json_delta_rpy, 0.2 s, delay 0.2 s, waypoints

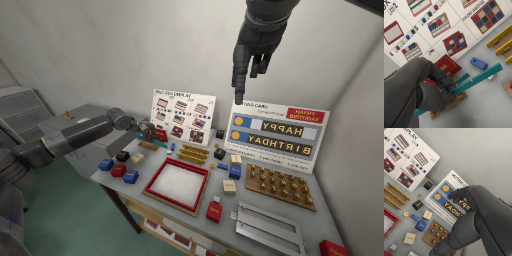R 437 -3 440, 0 -1 -100, 100 0 0, 96, tips 15 -12 123, 24 105 124, 6 106 125, -10 40 66, -21 39 59. L 563 377 103, 5 0 -100, -98 18 -5, 0, tips 15 -39 124, 24 -53 126, 6 -54 125, -10 -40 58, -22 -40 53. Base. Head 15 31. Camera 115 25 544, 79 22 -58, 26 -97 -2

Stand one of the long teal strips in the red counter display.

{"right": {"position": {"x": 0.2, "y": 0.4, "z": -0.1}, "rotation": {"roll": 0.2, "pitch": 0.2, "yaw": 0.0}, "thumb": {"thumb_x": -0.1, "thumb_y": 0.3, "thumb_z": 0.1}, "index": {"index_x": -0.6, "index_y": 0.2, "index_z": -0.1}, "middle": {"middle_x": -0.2, "middle_y": 0.0, "middle_z": 0.0}, "ring": {"ring_x": -0.3, "ring_y": -0.7, "ring_z": 0.7}, "little": {"little_x": 0.5, "little_y": 0.3, "little_z": 0.2}}, "left": {"position": {"x": -73.9, "y": -127.8, "z": 1.2}, "rotation": {"roll": -0.2, "pitch": 0.3, "yaw": -0.1}, "thumb": {"thumb_x": 1.0, "thumb_y": -10.4, "thumb_z": -4.1}, "index": {"index_x": -1.6, "index_y": 5.9, "index_z": -2.2}, "middle": {"middle_x": -0.3, "middle_y": 3.4, "middle_z": -2.0}, "ring": {"ring_x": -0.3, "ring_y": -0.1, "ring_z": -0.4}, "little": {"little_x": 0.1, "little_y": -0.9, "little_z": -1.8}}, "head": {"pan": -0.7, "tilt": 0.1}}
